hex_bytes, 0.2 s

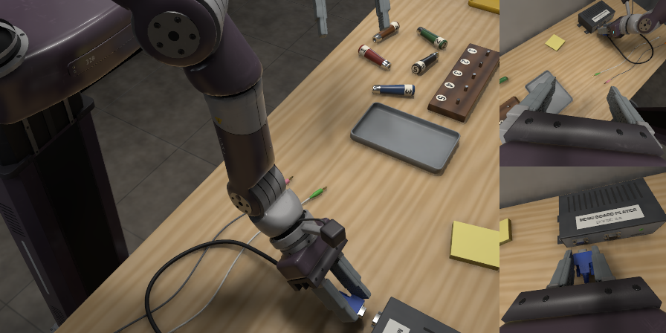R 150 691 405, 63 66 -41, -55 0 -84, 33. L 176 476 803, 12 73 -67, -99 6 -11, 94. Camera 733, 0 71 70, 100 0 0

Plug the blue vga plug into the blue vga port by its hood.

80D7F780E7F37FF80AFFC800800800800800800000
